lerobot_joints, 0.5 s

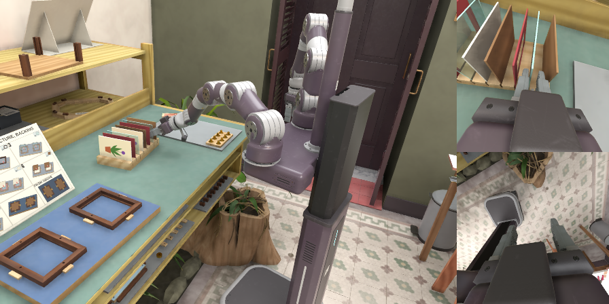R joints 53 -1 35 120 0 26 -52, 224 -403 172, 0 -1 -100, -1 -100 1, 71. L joints -22 67 24 46 78 -35 -51, 719 60 85, 81 29 -51, 33 -95 -1, 19. Torso joints 789. Base. Camera -408 1107 786, 49 -74 -46, -82 -57 6
{"right_j1.pos": 52.6, "right_j2.pos": -0.8, "right_j3.pos": 34.6, "right_j4.pos": 119.9, "right_j5.pos": 0.0, "right_j6.pos": 25.6, "right_j7.pos": -52.1, "right_grip.pos": 76, "left_j1.pos": -21.8, "left_j2.pos": 67.2, "left_j3.pos": 24.1, "left_j4.pos": 45.8, "left_j5.pos": 77.5, "left_j6.pos": -35.4, "left_j7.pos": -51.5, "left_grip.pos": 20, "t1.pos": 788.8, "forward.pos": 0.0, "left.pos": 0.0, "turn_left.pos": 0.0}

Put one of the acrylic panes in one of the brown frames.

{"right_j1.pos": 52.6, "right_j2.pos": -0.7, "right_j3.pos": 34.6, "right_j4.pos": 119.9, "right_j5.pos": 0.0, "right_j6.pos": 25.6, "right_j7.pos": -52.1, "right_grip.pos": 76, "left_j1.pos": -21.8, "left_j2.pos": 67.3, "left_j3.pos": 23.9, "left_j4.pos": 45.8, "left_j5.pos": 77.8, "left_j6.pos": -35.4, "left_j7.pos": -51.8, "left_grip.pos": 0, "t1.pos": 788.8, "forward.pos": 0.0, "left.pos": 0.0, "turn_left.pos": 0.0}
